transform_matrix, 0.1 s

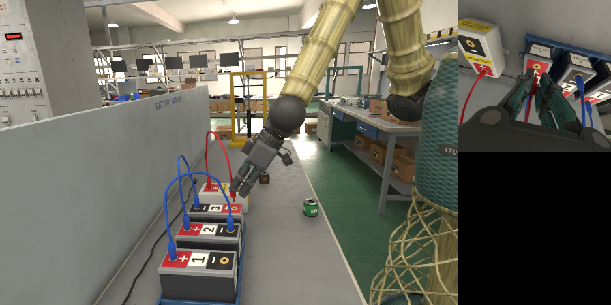R 765 -161 169, 43 -28 -86, 51 86 -2, 15. Base. Camera 993 425 460, -31 -90 -29, -94 33 -4
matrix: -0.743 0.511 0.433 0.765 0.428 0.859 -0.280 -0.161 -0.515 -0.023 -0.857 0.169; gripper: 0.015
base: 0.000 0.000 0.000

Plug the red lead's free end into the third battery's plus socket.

matrix: -0.743 0.511 0.433 0.764 0.428 0.860 -0.280 -0.161 -0.515 -0.023 -0.857 0.155; gripper: 0.000
